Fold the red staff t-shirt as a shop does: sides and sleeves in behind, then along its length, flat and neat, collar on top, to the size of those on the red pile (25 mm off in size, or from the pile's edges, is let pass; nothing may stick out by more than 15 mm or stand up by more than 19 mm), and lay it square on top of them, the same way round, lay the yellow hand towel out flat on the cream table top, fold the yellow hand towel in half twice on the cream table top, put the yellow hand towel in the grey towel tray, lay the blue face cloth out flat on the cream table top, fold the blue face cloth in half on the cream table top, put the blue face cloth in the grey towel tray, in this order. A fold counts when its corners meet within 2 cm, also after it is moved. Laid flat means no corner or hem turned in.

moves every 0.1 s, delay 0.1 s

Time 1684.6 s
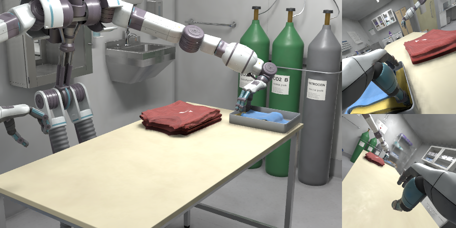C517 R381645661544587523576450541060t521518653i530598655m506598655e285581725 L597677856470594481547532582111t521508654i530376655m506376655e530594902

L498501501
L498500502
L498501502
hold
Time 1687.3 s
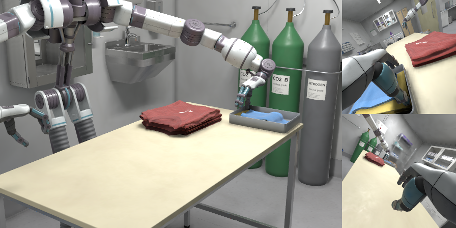C517 R381645661544587523576450541060t521518653i530598655m506598655e285581724 L596672857471593479546533582112t522509653i530376655m506376655e531587914

L500494500
L500492501
L501489501
L501487501
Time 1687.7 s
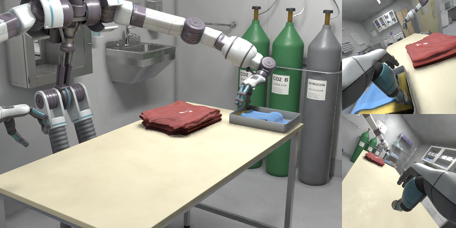C517 R381645661544587523576450541060t521518653i530598655m506598655e285581724 L596669857471593479546533582111t522508653i530376655m506376655e532585916

L501488500
L500491500
L500495500
hold
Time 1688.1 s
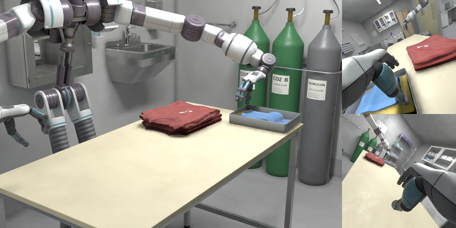C517 R381645661544587523576450541060t521518653i530598655m506598655e285581724 L596664857471593479546533582111t521508653i530376655m506376655e532582919

hold
L501500500
L502499500501500499500
L503499499502500498500
L504498499502500498500
